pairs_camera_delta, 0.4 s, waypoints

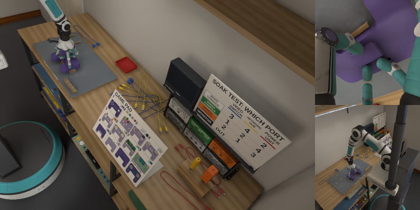R -611 -326 1553, -20 62 76, 75 -40 53, 32, tips 0 -25 133, 97 -32 140, 14 19 133, -14 19 133, -97 -32 141. Base. Camera 1983, 17 -61 -78

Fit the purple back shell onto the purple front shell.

position x=+0 y=+1 z=+0 rotation rx=-0.2 ry=+0.4 rz=-0.3 grip=+3 thumb thumb_x=+0 thumb_y=-1 thumb_z=+0 index index_x=+0 index_y=+0 index_z=+0 middle middle_x=+1 middle_y=+2 middle_z=+0 ring ring_x=-1 ring_y=+2 ring_z=+0 little little_x=+0 little_y=+0 little_z=+0 | base forward=+0 left=+0 turn_left=+0.0
